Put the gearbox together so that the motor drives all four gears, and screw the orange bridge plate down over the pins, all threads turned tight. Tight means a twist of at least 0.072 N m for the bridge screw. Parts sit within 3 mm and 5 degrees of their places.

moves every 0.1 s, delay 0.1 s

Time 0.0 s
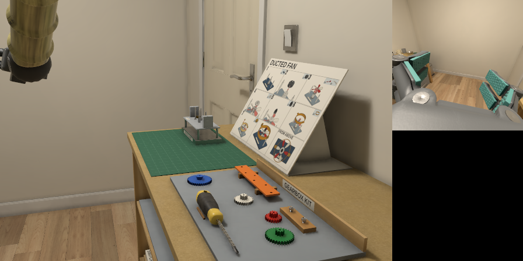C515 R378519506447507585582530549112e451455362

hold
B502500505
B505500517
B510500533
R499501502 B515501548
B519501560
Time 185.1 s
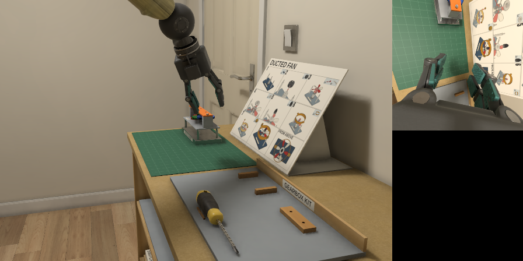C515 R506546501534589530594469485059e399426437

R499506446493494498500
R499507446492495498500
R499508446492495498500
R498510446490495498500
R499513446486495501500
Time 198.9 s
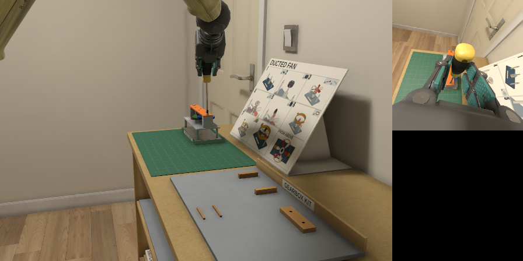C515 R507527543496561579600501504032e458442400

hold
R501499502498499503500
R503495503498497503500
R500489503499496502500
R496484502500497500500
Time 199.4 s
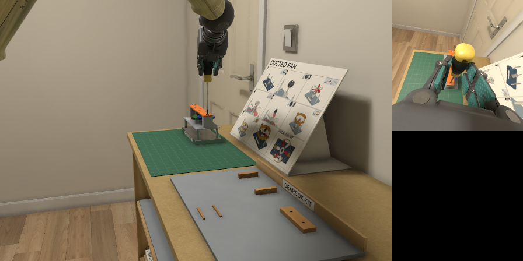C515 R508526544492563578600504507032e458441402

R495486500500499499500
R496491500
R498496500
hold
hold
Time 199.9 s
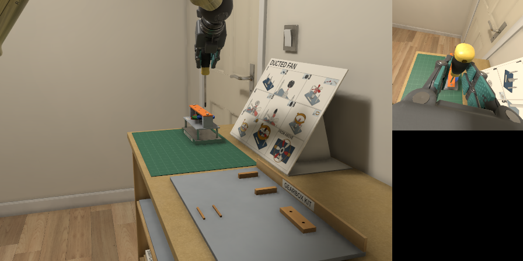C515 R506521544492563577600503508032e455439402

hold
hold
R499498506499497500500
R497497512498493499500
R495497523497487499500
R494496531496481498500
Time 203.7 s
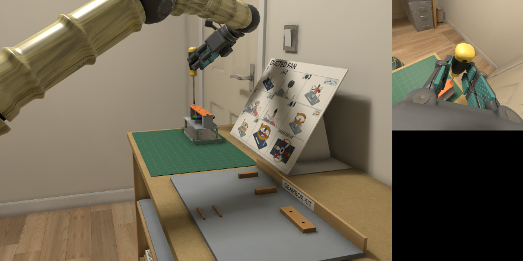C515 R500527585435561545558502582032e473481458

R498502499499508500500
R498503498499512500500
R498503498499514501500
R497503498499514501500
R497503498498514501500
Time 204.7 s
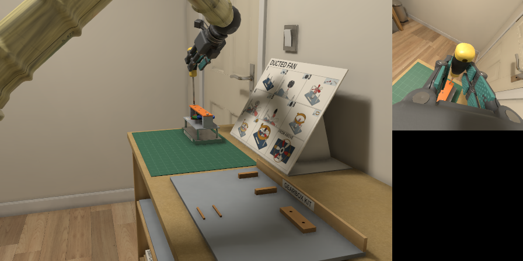C515 R498527584462560570588499548032e468462440

R496504499497514502500
R496504499498515502500
R496504499498515502500
R497504500497511503500e487489500
R498504500497507503500
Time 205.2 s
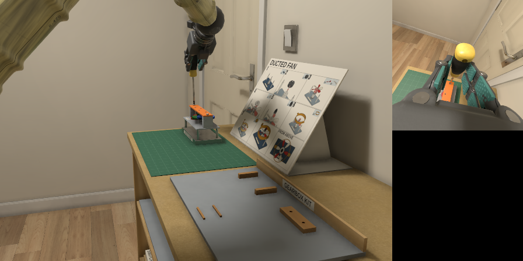C515 R497527583481560578597499524032e461453435

R498504500498504503500
hold
hold
hold
R500500502498499502500
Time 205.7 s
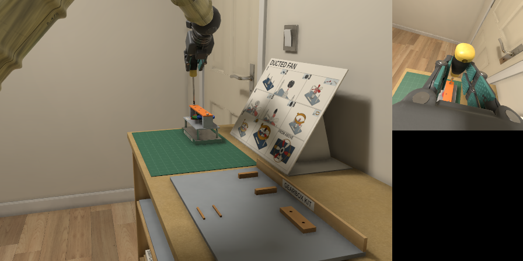C515 R497527583484560579598500520032e459451434

R502495503498497502500
R499489503498496502500
R496484501
R495486499501499499500
R496491499
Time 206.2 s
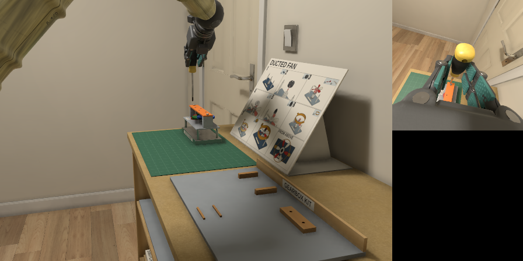C515 R496522584480561577597502524032e458451437

R498496500500500500500
hold
hold
hold
hold
R500498494499500500500
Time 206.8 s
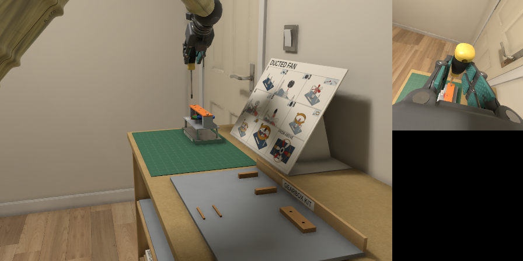C515 R496521584480561577597502524032e457450436

R500495486498500499500
R500492473495500498500
R501491462492500498500
R501492454489500497500
R502495449487499497500
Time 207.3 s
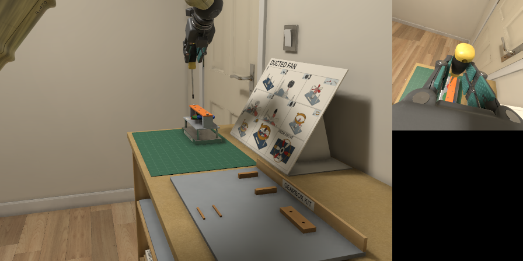C515 R496518573481566572597502524032e452444430

R502497447486500497500
R503500446485500496500
R502502445484500496500
R502504445484500496500
R503507446484500496500e475487492
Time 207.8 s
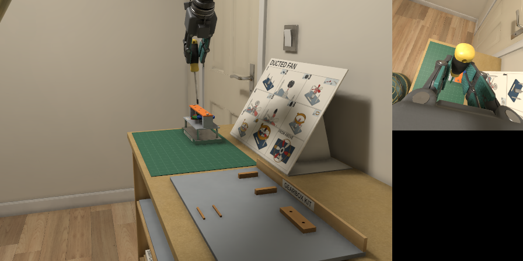C515 R497517545486583554597501524032e437432422

R502509446484499496500
R503511446484499496500
R502512447484500496500
R502514448485500496500
R502516448485500496500
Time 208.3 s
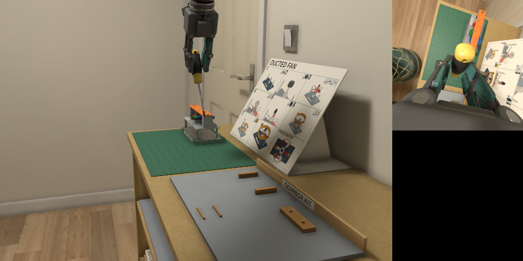C515 R499522516492595529597501524032e424426418

R503518447484500496500
R503519448484500496500e482497507
R502520450485500496500e485498507
R502521450485500496500
R502523450485500496500
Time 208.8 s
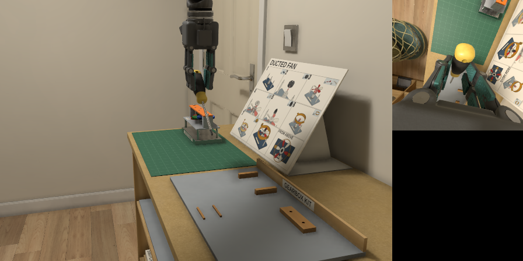C515 R500532488499600503597500524032e414424419

R502524451486500497500
R503525452486500497500e492502516
R503526452486500496500e493504518
R502527453486500496500
R501527454487500497500
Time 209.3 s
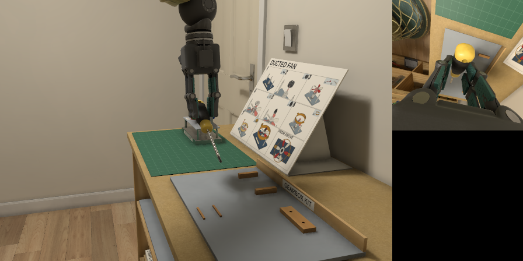C515 R502545461505598479597500524032e408424426

R502529454487500497500
R502530454488500497500
R502530457489499497500e505512528
R501530460489499497500e508513528
R501527465490500497500
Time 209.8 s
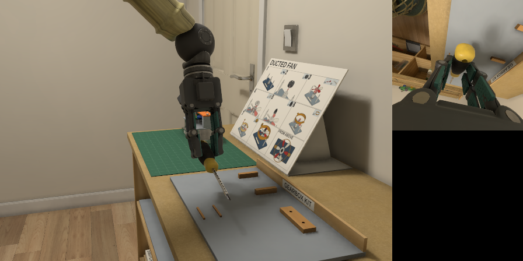C515 R503561437510591459597501524032e409429439

R501522470492500497500
R501517476494500498500
R500513481496500499500
R500510487
R500506492498500499500
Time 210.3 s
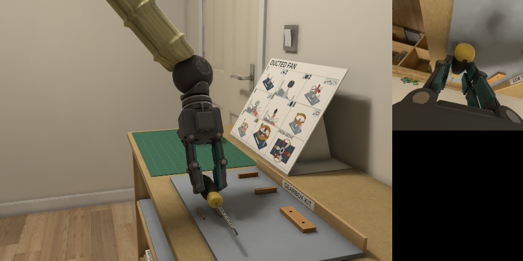C515 R503572422513584448597500524032e413435451

hold
hold
R500500500
R500500500
hold
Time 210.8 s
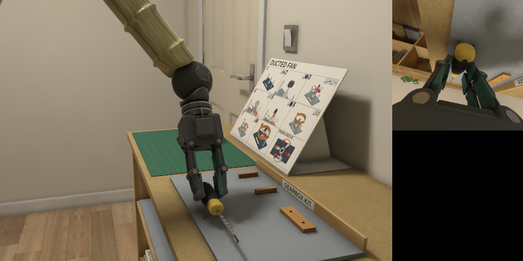C515 R503574420513583446597500524032e414437453

hold
R499504501
R499509502
R499510502e507503502
R499509501e507502501
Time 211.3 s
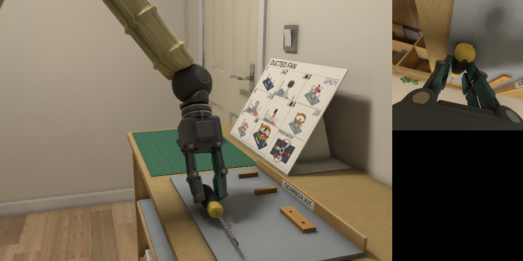C515 R503576420513583446597500524032e415438454

R499507500e505503502
R499505500e503503503
R499503501e501501502
R500501500e501501501
Re501500500
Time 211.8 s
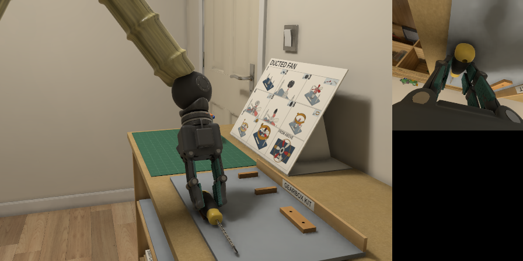C515 R503579420514583446597500524032e417439455

hold
R500501500501500500516
hold
hold
hold
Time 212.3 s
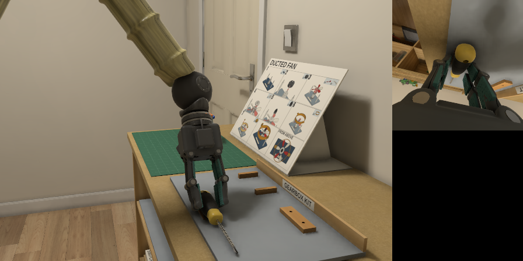C515 R503579420513584447597500524047e418439455

R499498500
R499493500
R500486500
R499477501
R499470503500500500522
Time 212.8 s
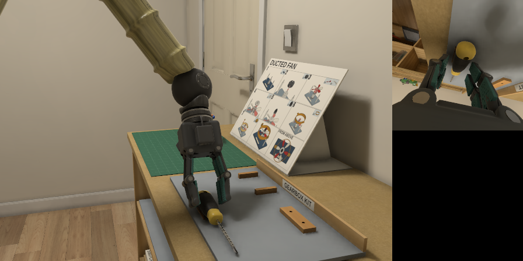C515 R503577420513584447597500524048e416437453

R498464507
R497462512e475487486
R495463516e476489488
R495467517e478492492
R496473515e482495494
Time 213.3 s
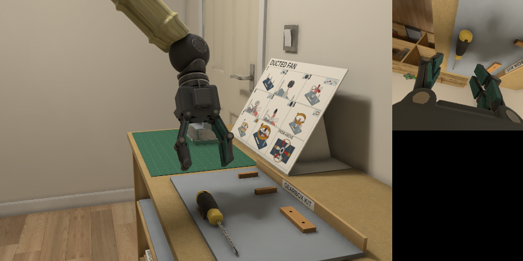C515 R502558425513584447597500524070e403430446

R497479512e487497496
R498486508e492498497
R499492505e496499499
R500497502e499500500
R500499500
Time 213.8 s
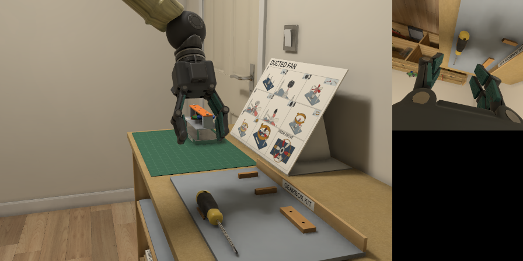C515 R500548431513584447597500524070e397429444

hold
hold
hold
hold
hold
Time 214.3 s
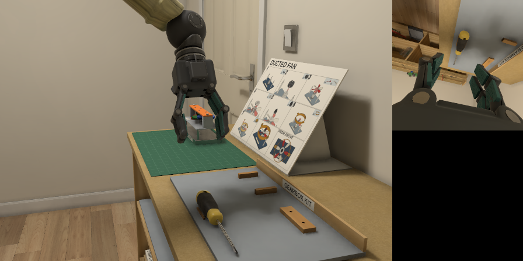C515 R500548431513584447597500524070e396429444

hold
hold
hold
hold
hold
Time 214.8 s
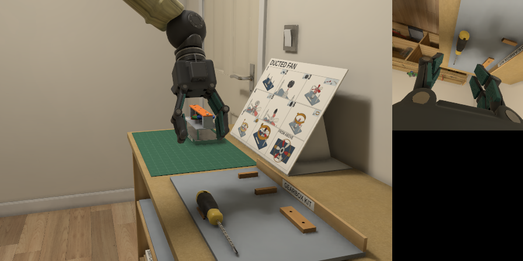C515 R500548431513584447597500524070e396429444

done
